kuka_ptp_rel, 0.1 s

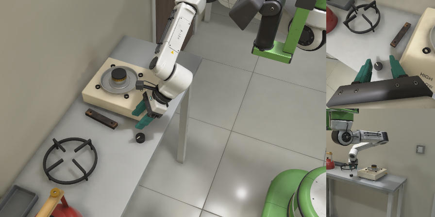R joints 23 90 -114 111 -140 50 75, 783 258 97, 50 37 -78, 60 -80 0, 50. Torso joints 517. Base. Camera 402 950 1109, 24 -59 -77, -92 -39 1

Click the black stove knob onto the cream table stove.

PTP_REL {A1 -0.61, A2 -1.10, A3 -0.31, A4 -0.55, A5 -0.74, A6 0.23, A7 -0.01}
